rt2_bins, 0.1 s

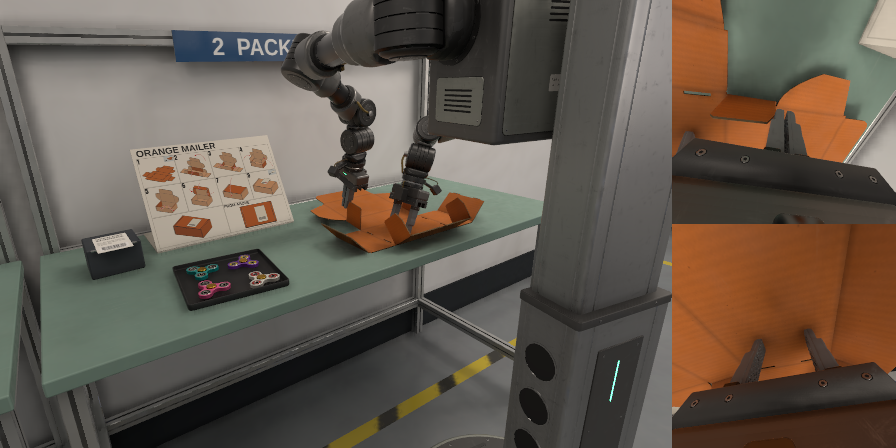R 473 25 17, -7 34 -94, -98 -19 0, 56. L 613 132 70, 30 5 -95, 93 19 30, 3. Base. Camera -543 632 434, 88 -35 -32, -38 -92 -3

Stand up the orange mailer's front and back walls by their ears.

0 128 128 128 128 128 128 125 120 126 134 128 128 128 240 128 128 128
